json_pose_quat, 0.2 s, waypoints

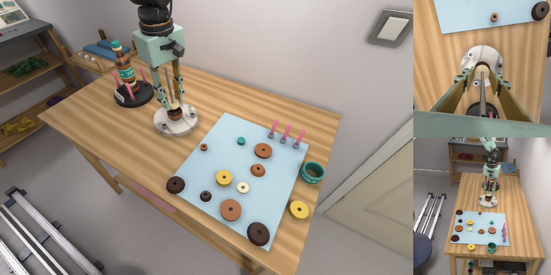R 772 128 110, 0 0 -100, -97 26 0, 45. Camera 365 -294 567, 53 36 -76, 53 -85 -3
{"arm": {"position": [0.772, 0.128, 0.110], "rotation": [0.002, 0.608, -0.794, -0.001], "gripper": 0.045}}

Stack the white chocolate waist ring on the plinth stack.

{"arm": {"position": [0.772, 0.128, 0.095], "rotation": [-0.001, 0.607, -0.794, 0.000], "gripper": 0.040}}
